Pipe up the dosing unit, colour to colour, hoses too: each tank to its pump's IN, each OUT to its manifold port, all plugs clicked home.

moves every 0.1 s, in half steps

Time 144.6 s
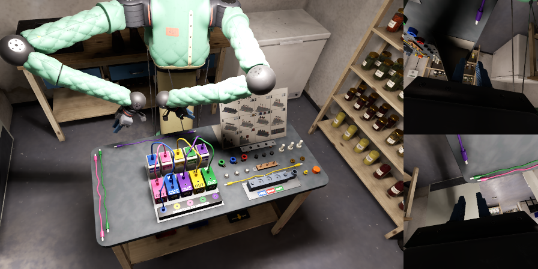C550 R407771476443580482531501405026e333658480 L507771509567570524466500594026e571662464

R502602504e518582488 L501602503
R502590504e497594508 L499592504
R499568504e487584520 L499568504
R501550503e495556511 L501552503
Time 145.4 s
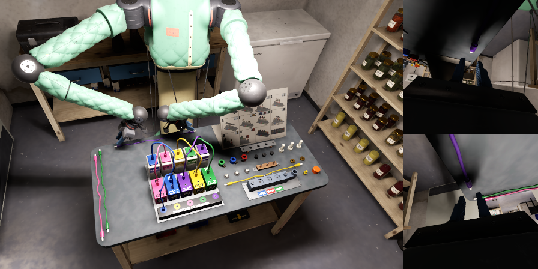C550 R407793476443580481531500405026e334680480 L507793509567571524466500594026e567679465

R501498503 L499498502500500500500
hold
hold
hold
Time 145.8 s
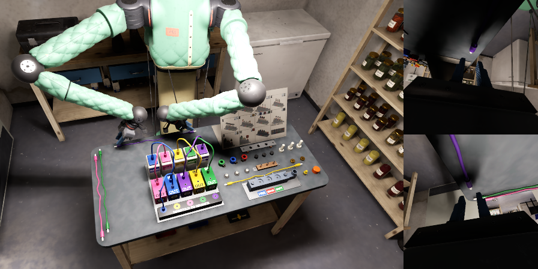C550 R407793476443580481531500405026e334680480 L507793509567571524466500594026e566680465

L503498502
hold
R503496502 L505498503
R506498502 L508498503
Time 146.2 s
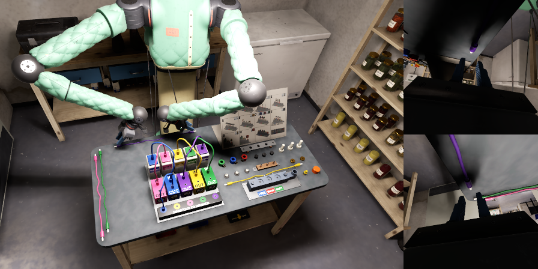C550 R407793476443580481531500405026e334680480 L507793509567571524466500594026e567679465

R506498502
hold
hold
R502512504 L502512501500502500500
R503526502500498500500 L502526501500504500500
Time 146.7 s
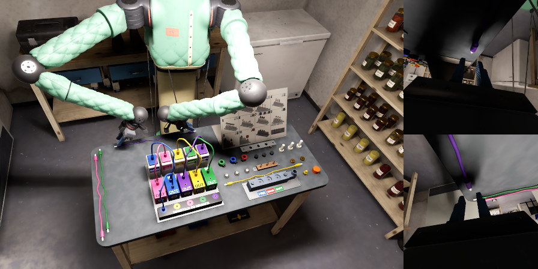C550 R408794476443580481531500405026e335680480 L508794509567571524466500594026e567680465

R503534502 L501534503500504500500
R502530501500498500500 L501532503
R501526503 L502528504
R501520503 L503522502
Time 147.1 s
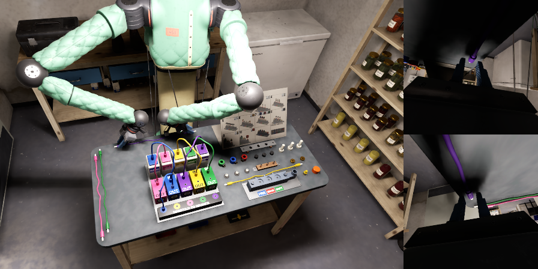C550 R408801476443580481532500405026e337684479 L508801509567570523468500595026e565685465

R502512501 L502512501
R503504502 L501506503
hold
hold
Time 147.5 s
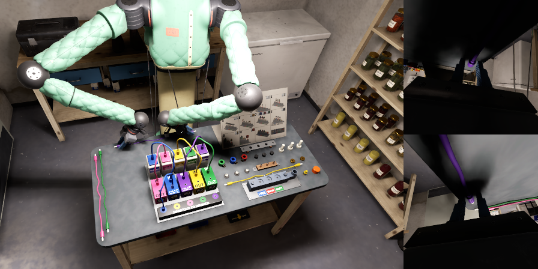C550 R408803476443580481532500405026e338686478 L508803509567570523468500595026e565686466

R501498503499500502474 L502498501500500500474
hold
hold
hold
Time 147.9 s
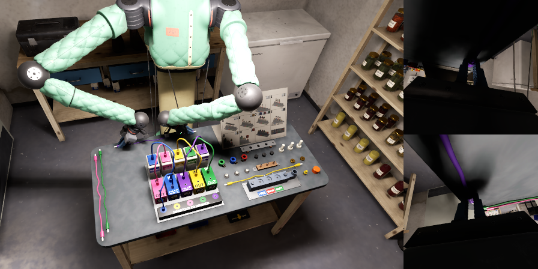C550 R408803476443580480532500405013e338686478 L508803509567570523468500595013e565686466

R502496501
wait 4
L501498503
R501498503 L499498502
hold
hold
hold
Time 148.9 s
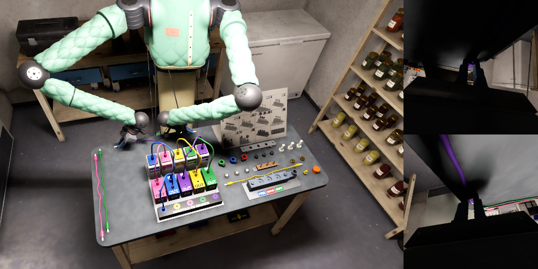C550 R408803476443580480532500405013e338686478 L508803509567570523468500595013e565686465

R501472503 L501472503e501478496
R503444502 L499444502
R507410504e482450505 L496412499499500502500
R510394507501500498500e479444510 L494396501
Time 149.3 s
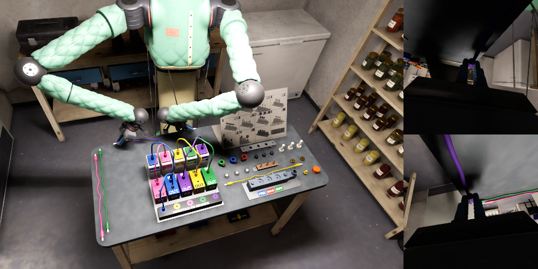C550 R408794476443580480533500405013e336681479 L507794509567571523468500595013e566679464

R509380504502500497500e468436520 L494382501498500503500
R505386503503500492500e457436532 L499386502498500506500
R506384499503500488500 L503384495497502512500
R508386491507498483500 L507388486495502518500
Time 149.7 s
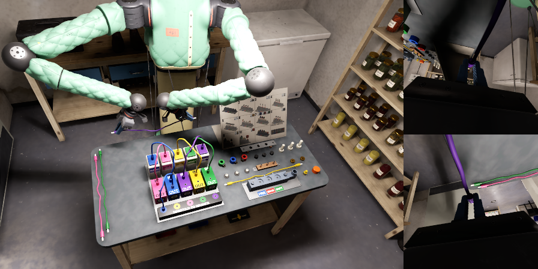C550 R409771476448583481533499406013e327667486 L507770508563574521469500595013e572662464

R516394475509494479500 L513396466493504522500
R522406459510492478500 L519408446493508524500
R529418445509490475500e472456535 L525418426492512526500e596420539
R532430440509488475500 L528430418492514526500
